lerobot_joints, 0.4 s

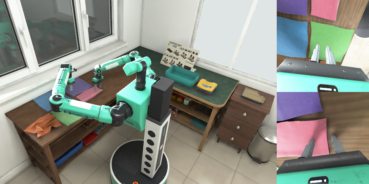R joints 100 35 -112 88 -77 68 -128, 653 -177 781, 1 13 -99, -5 -99 -13, 53. L joints 99 28 -86 81 97 -99 -42, 663 140 948, -1 0 -100, -100 9 1, 18. Torso joints 481. Base. Camera -528 1008 1963, 41 -69 -60, -84 -54 5
{"right_j1.pos": 99.6, "right_j2.pos": 35.2, "right_j3.pos": -111.9, "right_j4.pos": 88.4, "right_j5.pos": -77.2, "right_j6.pos": 68.0, "right_j7.pos": -128.1, "right_grip.pos": 49, "left_j1.pos": 98.9, "left_j2.pos": 28.5, "left_j3.pos": -86.0, "left_j4.pos": 81.3, "left_j5.pos": 96.8, "left_j6.pos": -99.2, "left_j7.pos": -41.6, "left_grip.pos": 16, "t1.pos": 480.5, "forward.pos": 0.0, "left.pos": 0.0, "turn_left.pos": 0.0}

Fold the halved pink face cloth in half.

{"right_j1.pos": 99.0, "right_j2.pos": 35.1, "right_j3.pos": -112.0, "right_j4.pos": 88.3, "right_j5.pos": -77.5, "right_j6.pos": 67.6, "right_j7.pos": -128.1, "right_grip.pos": 49, "left_j1.pos": 98.9, "left_j2.pos": 28.5, "left_j3.pos": -86.0, "left_j4.pos": 81.2, "left_j5.pos": 96.8, "left_j6.pos": -99.2, "left_j7.pos": -41.6, "left_grip.pos": 16, "t1.pos": 480.5, "forward.pos": -0.2, "left.pos": 0.1, "turn_left.pos": 0.0}
